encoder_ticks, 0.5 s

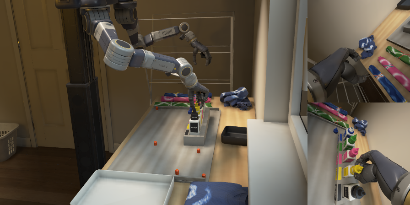R joints 50 69 -109 85 89 -37 -30, 492 -132 152, -1 -1 -100, 50 87 -1, 22, tips 14 28 124, 25 65 126, 5 65 125, -10 42 56, -22 42 51. L joints 87 50 -69 84 67 -70 -32, 463 459 228, 0 0 -100, -97 26 0, 60, tips 15 -9 124, 24 -84 125, 7 -84 125, -10 -40 66, -22 -39 60. Torso joints 735. Base. Camera 652 -1602 674, -22 92 -32, 97 22 -5
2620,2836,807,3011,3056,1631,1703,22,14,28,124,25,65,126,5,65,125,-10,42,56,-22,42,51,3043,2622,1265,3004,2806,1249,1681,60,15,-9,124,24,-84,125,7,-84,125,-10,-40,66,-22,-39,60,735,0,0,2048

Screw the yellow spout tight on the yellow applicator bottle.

2671,2640,884,3158,2376,1430,2483,7,19,58,113,21,50,121,5,53,119,-10,42,56,-21,42,51,3042,2623,1266,3004,2807,1248,1682,60,15,-9,124,24,-84,125,7,-84,125,-10,-40,66,-21,-39,60,734,0,0,2048
